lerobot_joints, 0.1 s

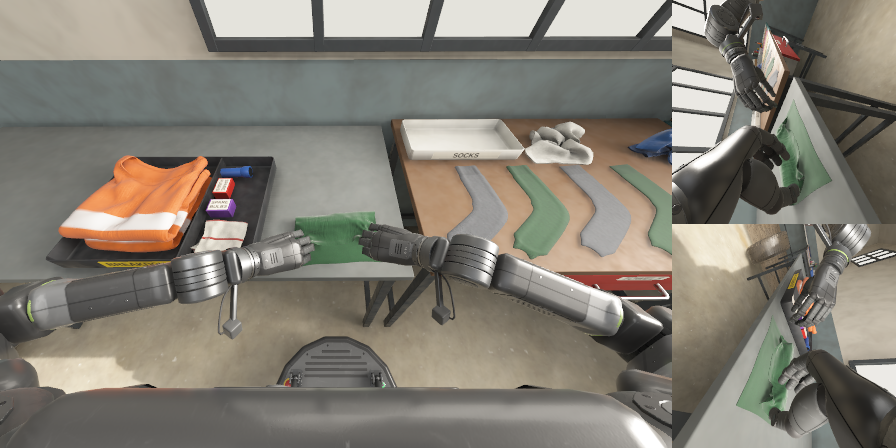R joints 31 57 -53 139 34 -50 -19, 354 -108 77, 59 0 -81, 11 99 8, 34, tips 15 22 124, 21 72 125, 4 71 125, -13 72 122, -28 74 109. L joints 45 62 -74 143 21 -46 0, 334 105 77, 59 0 -81, -14 98 -11, 35, tips 15 -22 124, 21 -72 125, 4 -72 125, -12 -72 122, -28 -74 109. Torso joints 281. Base. Head 0 52. Camera 78 0 562, 58 0 -81, 0 -100 0
{"right_j1.pos": 30.6, "right_j2.pos": 56.6, "right_j3.pos": -53.4, "right_j4.pos": 139.3, "right_j5.pos": 34.1, "right_j6.pos": -50.4, "right_j7.pos": -19.1, "right_grip.pos": 36, "right_thumb_x.pos": 15.1, "right_thumb_y.pos": 22.3, "right_thumb_z.pos": 124.3, "right_index_x.pos": 21.0, "right_index_y.pos": 71.7, "right_index_z.pos": 125.1, "right_middle_x.pos": 4.2, "right_middle_y.pos": 71.2, "right_middle_z.pos": 124.9, "right_ring_x.pos": -12.6, "right_ring_y.pos": 72.0, "right_ring_z.pos": 121.5, "right_little_x.pos": -27.9, "right_little_y.pos": 73.7, "right_little_z.pos": 109.3, "left_j1.pos": 45.0, "left_j2.pos": 61.8, "left_j3.pos": -73.8, "left_j4.pos": 143.0, "left_j5.pos": 20.8, "left_j6.pos": -46.5, "left_j7.pos": -0.2, "left_grip.pos": 36, "left_thumb_x.pos": 15.4, "left_thumb_y.pos": -21.8, "left_thumb_z.pos": 124.3, "left_index_x.pos": 21.1, "left_index_y.pos": -71.8, "left_index_z.pos": 125.4, "left_middle_x.pos": 3.7, "left_middle_y.pos": -71.9, "left_middle_z.pos": 125.1, "left_ring_x.pos": -12.3, "left_ring_y.pos": -71.6, "left_ring_z.pos": 121.5, "left_little_x.pos": -27.7, "left_little_y.pos": -74.2, "left_little_z.pos": 109.3, "t1.pos": 281.2, "forward.pos": 0.0, "left.pos": 0.0, "turn_left.pos": 0.0, "pan.pos": 0.1, "tilt.pos": 52.0}

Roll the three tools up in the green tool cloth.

{"right_j1.pos": 30.9, "right_j2.pos": 56.5, "right_j3.pos": -53.4, "right_j4.pos": 138.9, "right_j5.pos": 34.5, "right_j6.pos": -50.3, "right_j7.pos": -19.4, "right_grip.pos": 35, "right_thumb_x.pos": 14.9, "right_thumb_y.pos": 22.5, "right_thumb_z.pos": 124.3, "right_index_x.pos": 21.1, "right_index_y.pos": 72.3, "right_index_z.pos": 125.1, "right_middle_x.pos": 4.1, "right_middle_y.pos": 71.1, "right_middle_z.pos": 124.8, "right_ring_x.pos": -12.6, "right_ring_y.pos": 72.2, "right_ring_z.pos": 121.5, "right_little_x.pos": -27.8, "right_little_y.pos": 73.8, "right_little_z.pos": 109.3, "left_j1.pos": 45.4, "left_j2.pos": 61.6, "left_j3.pos": -73.9, "left_j4.pos": 142.5, "left_j5.pos": 21.4, "left_j6.pos": -46.3, "left_j7.pos": -0.5, "left_grip.pos": 36, "left_thumb_x.pos": 15.4, "left_thumb_y.pos": -22.0, "left_thumb_z.pos": 124.3, "left_index_x.pos": 21.3, "left_index_y.pos": -71.7, "left_index_z.pos": 125.1, "left_middle_x.pos": 3.7, "left_middle_y.pos": -71.9, "left_middle_z.pos": 125.1, "left_ring_x.pos": -12.7, "left_ring_y.pos": -71.5, "left_ring_z.pos": 121.8, "left_little_x.pos": -27.7, "left_little_y.pos": -74.3, "left_little_z.pos": 109.3, "t1.pos": 281.1, "forward.pos": 1.1, "left.pos": 0.0, "turn_left.pos": 0.0, "pan.pos": 0.1, "tilt.pos": 52.0}
